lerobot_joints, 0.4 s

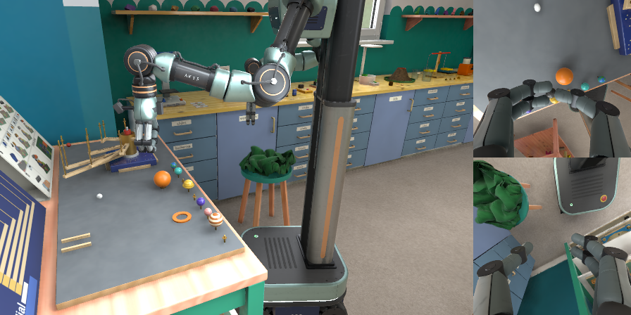R joints -46 4 130 0 -84 -80, 175 -254 46, 0 -4 -100, 13 99 -4, 60, tips 0 -39 146, 12 38 146, -12 38 146. L joints 17 25 90 25 -107 85, 493 384 146, 0 0 -100, -10 -100 0, 4, tips 0 12 129, 12 -8 131, -12 -11 131. Torso joints 798. Base. Camera 291 1215 477, -3 -92 -39, -100 3 1
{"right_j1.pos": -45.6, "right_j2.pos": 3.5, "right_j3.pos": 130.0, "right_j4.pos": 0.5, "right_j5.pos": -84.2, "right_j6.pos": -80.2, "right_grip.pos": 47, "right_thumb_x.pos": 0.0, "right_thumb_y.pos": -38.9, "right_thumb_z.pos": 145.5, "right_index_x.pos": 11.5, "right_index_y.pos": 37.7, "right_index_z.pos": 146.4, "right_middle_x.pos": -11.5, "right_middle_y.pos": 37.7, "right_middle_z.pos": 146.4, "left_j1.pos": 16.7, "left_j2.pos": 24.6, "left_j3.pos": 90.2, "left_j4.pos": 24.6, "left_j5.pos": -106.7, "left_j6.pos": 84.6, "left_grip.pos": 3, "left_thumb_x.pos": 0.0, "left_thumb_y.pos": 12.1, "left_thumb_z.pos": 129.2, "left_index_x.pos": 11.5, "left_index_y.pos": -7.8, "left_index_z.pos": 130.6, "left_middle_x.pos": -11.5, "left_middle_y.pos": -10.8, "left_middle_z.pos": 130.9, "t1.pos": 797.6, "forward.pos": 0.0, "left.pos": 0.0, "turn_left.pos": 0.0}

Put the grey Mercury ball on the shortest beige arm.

{"right_j1.pos": -45.6, "right_j2.pos": 3.6, "right_j3.pos": 130.0, "right_j4.pos": 0.5, "right_j5.pos": -84.2, "right_j6.pos": -80.2, "right_grip.pos": 47, "right_thumb_x.pos": 0.0, "right_thumb_y.pos": -38.7, "right_thumb_z.pos": 145.6, "right_index_x.pos": 11.5, "right_index_y.pos": 38.3, "right_index_z.pos": 146.5, "right_middle_x.pos": -11.5, "right_middle_y.pos": 38.3, "right_middle_z.pos": 146.5, "left_j1.pos": 26.5, "left_j2.pos": 8.2, "left_j3.pos": 85.0, "left_j4.pos": 7.9, "left_j5.pos": -111.5, "left_j6.pos": 83.7, "left_grip.pos": 0, "left_thumb_x.pos": 0.0, "left_thumb_y.pos": 10.8, "left_thumb_z.pos": 128.5, "left_index_x.pos": 11.5, "left_index_y.pos": -7.7, "left_index_z.pos": 130.1, "left_middle_x.pos": -11.5, "left_middle_y.pos": -5.9, "left_middle_z.pos": 127.9, "t1.pos": 797.6, "forward.pos": 0.0, "left.pos": 0.1, "turn_left.pos": 0.0}
